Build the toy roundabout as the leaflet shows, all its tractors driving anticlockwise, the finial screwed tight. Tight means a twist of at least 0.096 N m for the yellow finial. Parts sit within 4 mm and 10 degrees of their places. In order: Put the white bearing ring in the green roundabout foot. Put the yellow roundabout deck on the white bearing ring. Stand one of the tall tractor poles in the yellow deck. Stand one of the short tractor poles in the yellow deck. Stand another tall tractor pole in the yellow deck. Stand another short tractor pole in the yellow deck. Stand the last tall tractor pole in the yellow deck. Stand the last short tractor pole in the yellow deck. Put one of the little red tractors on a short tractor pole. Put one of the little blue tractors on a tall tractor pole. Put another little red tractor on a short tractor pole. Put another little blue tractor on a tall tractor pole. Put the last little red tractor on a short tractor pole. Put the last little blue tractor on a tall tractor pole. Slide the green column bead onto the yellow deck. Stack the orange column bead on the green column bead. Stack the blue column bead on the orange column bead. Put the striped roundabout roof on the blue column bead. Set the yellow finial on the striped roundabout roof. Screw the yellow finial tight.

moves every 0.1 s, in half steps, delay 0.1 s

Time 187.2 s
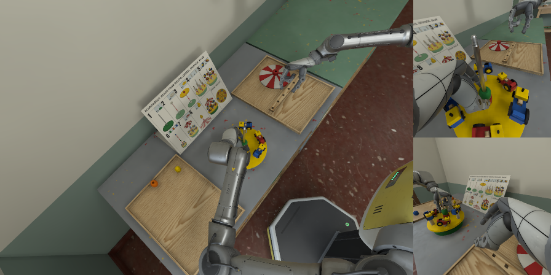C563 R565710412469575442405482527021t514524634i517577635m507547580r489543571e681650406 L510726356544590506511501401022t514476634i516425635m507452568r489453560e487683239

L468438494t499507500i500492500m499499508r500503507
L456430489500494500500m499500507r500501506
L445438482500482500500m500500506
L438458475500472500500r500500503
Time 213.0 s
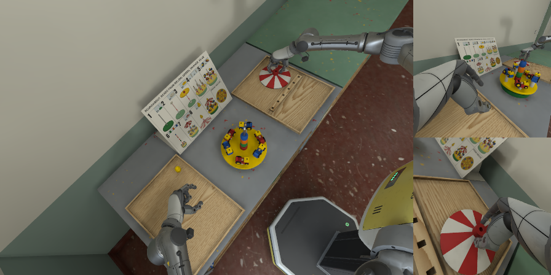C563 R563741466496600500401496515022t514524634i516577635m507547580r489543571e652660410 L463709295553575539540518410029t514480634i516418636m507452580r490457571e489657179

Rt501504500i500495500
Rt501504500i500495500
Rt501504500i500495500
Rt500501500i499500500
Rt500506498i500493498m500500499r500500499
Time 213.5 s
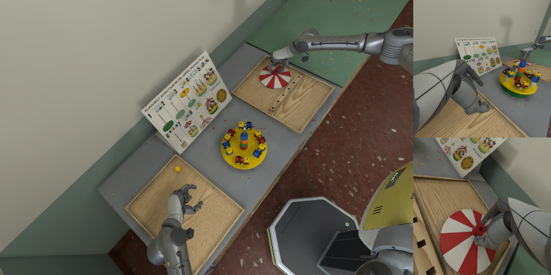C563 R563740466496600500401496515015t515528634i516572635m507547579r489543571e652660410 L463709295553575539540518410029t514480634i516418636m507452580r490457571e489657179

Rt501514497i502486496m500500497r500500497
Rt501520495i503480494m500500496
Rt501519495r500500497
R501494497t501520494i503480494m500500497r500500497
R500482496t501519494m500500497r500500497
R498464489t501520494m500500497r500500497
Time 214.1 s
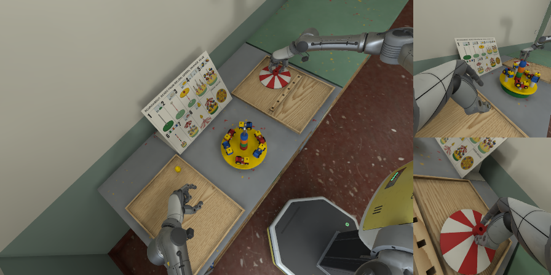C563 R563740466497600500401497515014t515529634i517571635m507547575r489543567e652660410 L463709295553575539540518410029t514480634i516418636m507452580r490457571e489657179

R491446466t501519495m500500497r500501497
R482434440t501519495m500500497r500501497
R475430421t501519495m500500497r500501497
R471434414t501520494m500500497r500501498e522464505
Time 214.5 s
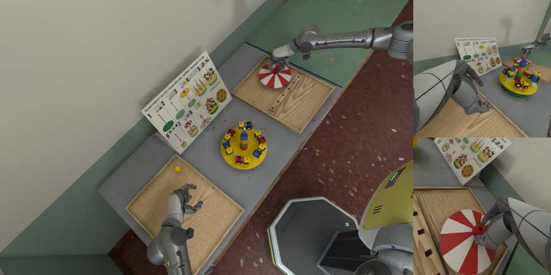C563 R561731460497600501401497516014t515529634i517571635m507547572r489544563e658654411 L463709295553575539540518410029t514480634i516418636m507452580r490457571e489657179

R470438413t501520494m500501498r500501498
R470438413t501520494m500501498r500501499
R470438413t501520494m500501499r500502499
R472438412t501520494
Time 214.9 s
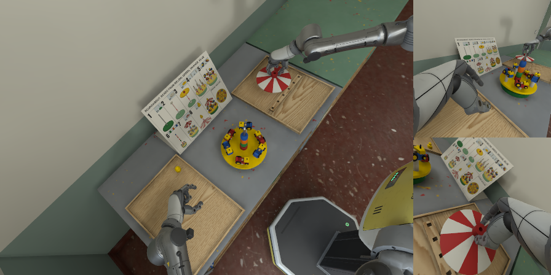C563 R553715439497600501401496516014t515529634i517571635m507548568r489545561e664647412 L463710295553575539540518410029t514480634i516418636m507452580r490457571e489657179

R473438413t501520494
R471438414t501520494
R470438413t501520494
R470436413t501520494
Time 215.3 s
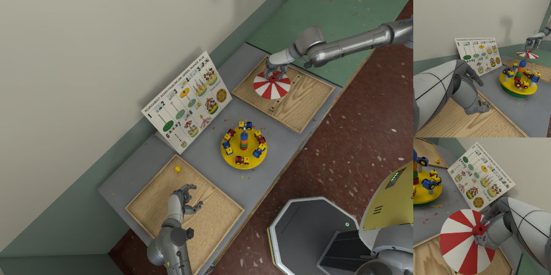C563 R548704423496600501401496516014t515529634i517571635m507548568r489547560e663646412 L463709295553575539540518410029t514480634i516418636m507452580r490457571e489657179

R470438413t501520494
R470438413t501520494
R470440413t501520494
R468440414t501520494
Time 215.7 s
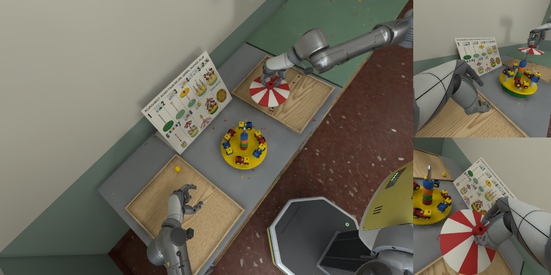C563 R541690402496600501401496516014t515529634i517571635m507548568r489547560e654645414 L463710295553575539540518410029t514480634i516418636m507452580r490457571e489657179

R465444411t501520494e431492507
R459450410t501520494e419490505
R453458412t501520494
R449466412t501520494
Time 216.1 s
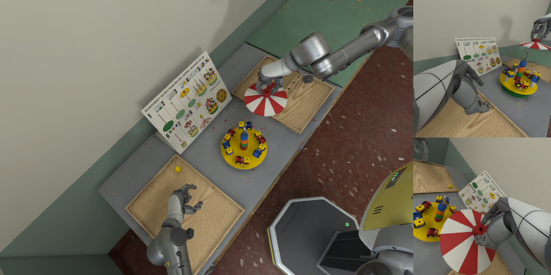C563 R532679383496600501401496516014t515529634i517571635m507548568r489547560e637644415 L463710295553575539540518410029t514480634i516418636m507452580r490457571e489657179

R441474412t501520494
R438484414t501520494
R437494419t501520494
R442504428t501520494
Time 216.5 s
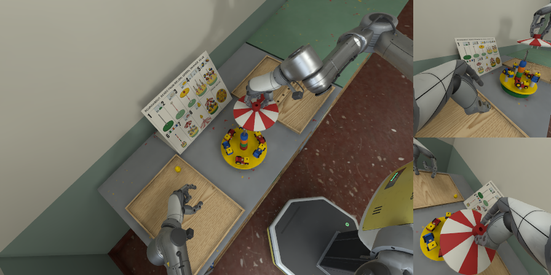C563 R519675364497600501401497516014t515529634i517571635m507548568r489547560e614646410 L463710295553575539540518410029t514480634i516418636m507452580r490457571e489657179

R461514451t501520494
R485522476t501520494
R500516496t501520494
Rt501520494
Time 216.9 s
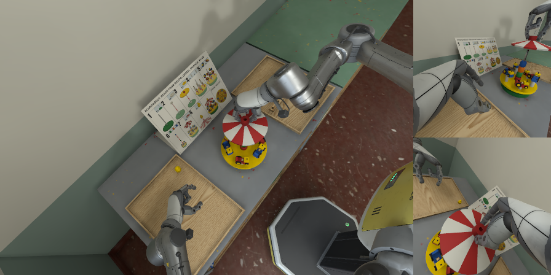C563 R511679355497600501401497515014t515529634i517571635m507548568r489547560e606649406 L463710295553575539540518410029t514480634i516418636m507452580r490457571e489657179

R504498500t501520494
Rt501520494
Rt501520494
Rt501520494
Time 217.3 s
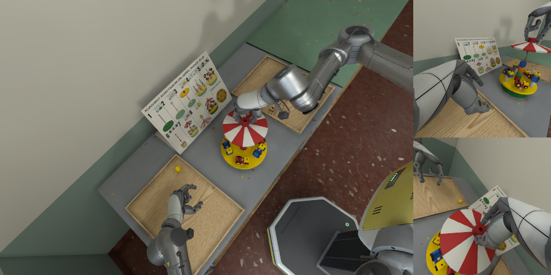C563 R511679355497600501401497515014t515529634i517571635m507548568r489547560e606650406 L463710295553575539540518410029t514480634i516418636m507452580r490457571e489657179

Rt501520494
Rt501520494
Rt501520494
Rt501520494
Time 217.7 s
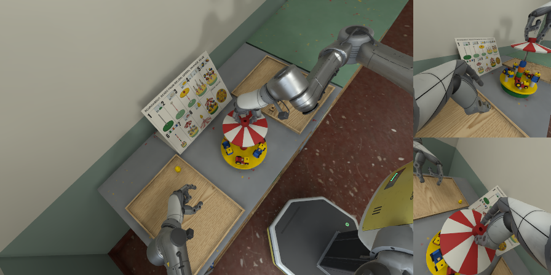C563 R512679355497600501401497515014t515529634i517571635m507548568r489547560e606650406 L463710295553575539540518410029t514480634i516418636m507452580r490457571e489657179

R503502501t501520494
R502508503497500499500t501520494
R503512505t501520494
R504516502t501520494
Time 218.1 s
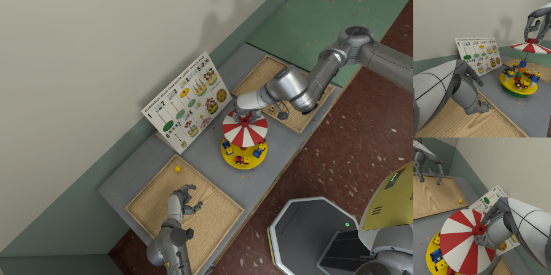C563 R511680356497600499401497515014t515529634i517571635m507548568r489547560e607651406 L463710295553575539540518410029t514480634i516418636m507452580r490457571e489657179

R504518500t501520494
R504520500t501520494
R503526501t501520494
R503534501t501520494e508518498
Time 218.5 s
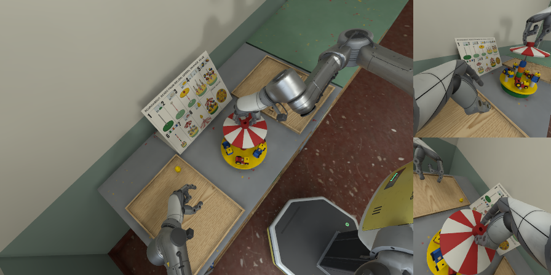C563 R511685356497600499401497515014t515529634i517571635m507548568r489547560e608654406 L463710295553575539540518410029t514480634i516418636m507452580r490457571e489657179

R504540500t501520494
R504540500t501520494
R504532500t501520494
R503520501t500520494
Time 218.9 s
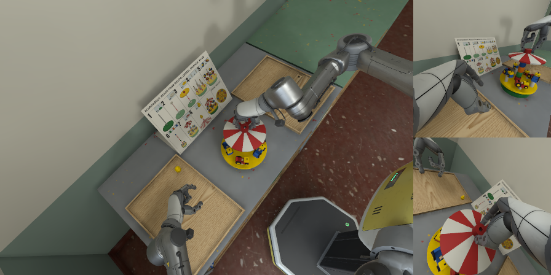C563 R511693356497600499401497515014t515529634i517571635m507548568r489547560e609658405 L463710295553575539540518410029t514480634i516418636m507452580r490457571e489657179

Rt500520494
R504500500t500520494
R504498500t500520494
Rt500520494
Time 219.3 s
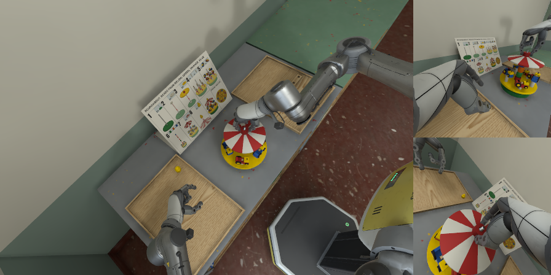C563 R512696356497600499401497515014t515529634i517571635m507548568r489547560e610660404 L463710295553575539540518410029t514480634i516418636m507452580r490457571e489657179

Rt500520494
Rt500520494
Rt500520494
Rt500520494
Rt500520494
Rt500520494
Rt500520494
Rt500520494
Rt500520494 Li500499500m499501501
Rt500520494 Lt499506501i501492501m499500509
Rt500520494 Lt497516501i504481501m498493531
Rt500520494 Lt496524500i507476500m498464550
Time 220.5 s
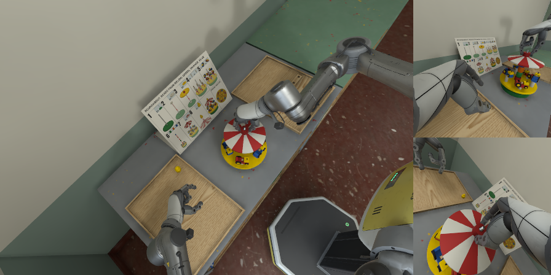C563 R512696356497600499401497515014t515529634i517571635m507548568r489547560e610660404 L463710295553575539540518410034t513483635i517413636m506453585r490457571e489657179

Rt500520494 Lt496523498i506482499m500440544
Rt500520494 Lt498515498i505489498m500449523
Rt500520494 Li503494498m503467504
Rt500520494 Lm502487499
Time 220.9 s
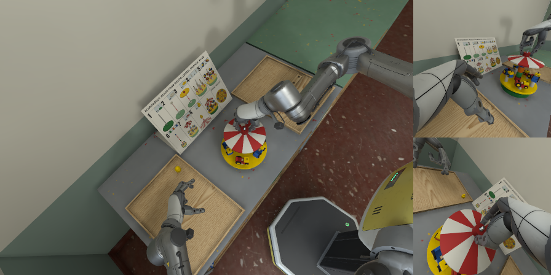C563 R512696356497600499401497515014t515529634i517571635m507548568r489547560e610660404 L463710295553575539540518410096t509508634i524391636m505401636r490457571e489657179

Rt500520494 Li501498500
Rt500520494
R503498501t500511497i502489497 L500500504498500501500t501495501i500507501m500504500
Rt500501500i500499500 L492506514494500506500t501492501i500510501m500508501
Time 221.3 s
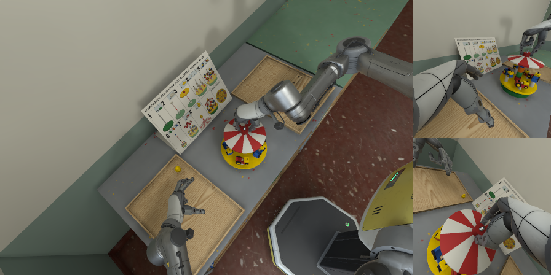C563 R512696356497600499401497515014t515529634i517571635m507548568r489547560e610660404 L463710295553575539540518410104t509510633i526387635m507388635r490457571e489657180

Rt500499500i500501500 L483514529491500512500t502490500i500512500m500511500
L472526550486498520500t502490500i500510500m500511500
Rt500500499i500501500 L461536563482498528500t502491500i500510500m500511500
Rt500499500 L455540572479496531500t502490500i500510500m500511500
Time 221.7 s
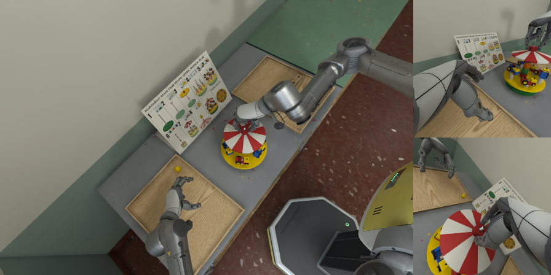C563 R511696356497600499401497515018t515527634i517573636m507548568r489547560e610660404 L457715302545583532539514409080t511497634i526402636m507401635r490457571e484658190

R504490500t499496500i500504500 L453540573479496531500t502490500i500511500m500511500
R504474500t499492500i500508500m500499505r500498505 L455540572479496531500t502490500i500510500m500511500
R512462509497500502500t499494500m500498508r500497507 L455540572478496532500t501491500i500505500m500505500
R527454526491500505500m500498508r500497507 L456540574478496532500t500497500i500503500m500504500
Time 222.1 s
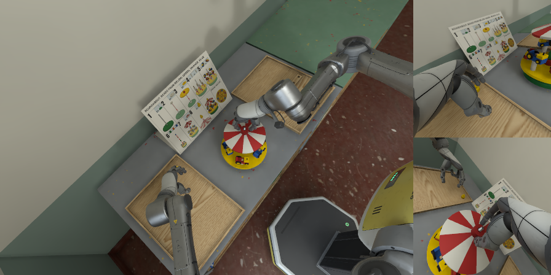C563 R512694356497600499401497515023t514523634i517577636m507548569r489546561e610659405 L447724315529594520538508408057t512487634i526414636m507413635r490457571e480661204

R547468546485500507500m500500507r500499506 L458542573479498531500t500497500
R564498566479502508500 L458544570479498531500i500503500m500503500
R575524576475502508500m500501503r500500503e635506521 L467544558483498527500t500501500i500501500m500501500
R578532579474502511500e641502512 L481538535490498518500t500499500
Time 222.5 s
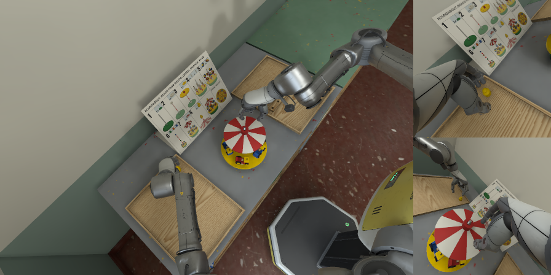C563 R522689367492599487402494517028t513520634i517581636m507547579r489544570e633657411 L435735332506600503539501408048t513482634i526418636m507418635r490457571e478668230

R578532579474502511500 L492526514495498510500
R577534577476502510500
R576534578476502510500 L499502498
R575534576474502511500 L501500497
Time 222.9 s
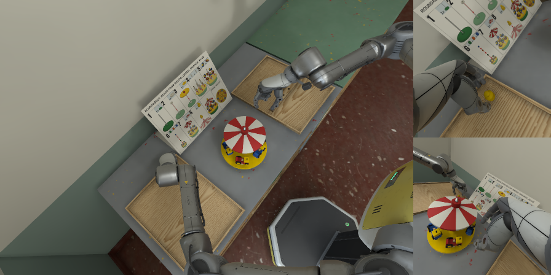C563 R538696383484594469402490519028t513520634i517581636m507547580r489543571e661654411 L433739335500600500539499408048t513481634i526418636m507418635r490457571e479670234

R574536579474502511500
R574536579476502510500
R573534577476504510500
R571532574477504512500
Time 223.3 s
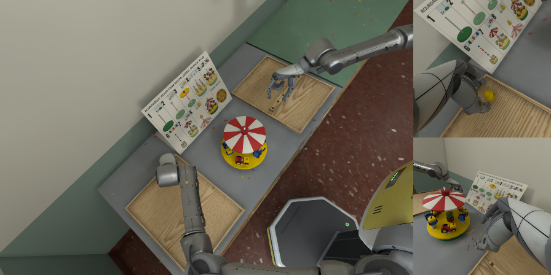C563 R553704400476585453404486523028t513520634i517581636m507547580r489543571e676645409 L433740335500600500539500408047t513481634i526418636m507418635r490457571e479670234

R563526560480502510500
R546518540485500507500
R527512521490498504500
hold
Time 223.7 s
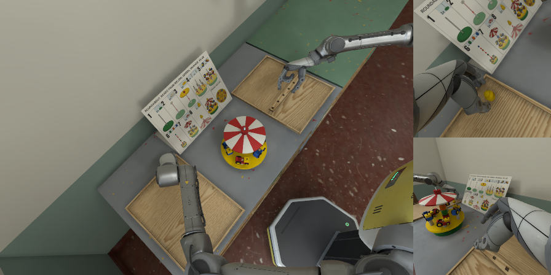C563 R564709412469576443405482527028t513520634i517581636m507547580r489543571e682651405 L433740335500600500539500408047t513481634i526418636m507418635r490457571e479670234

hold
hold
R500498496500500500500 L501498497
R501498497
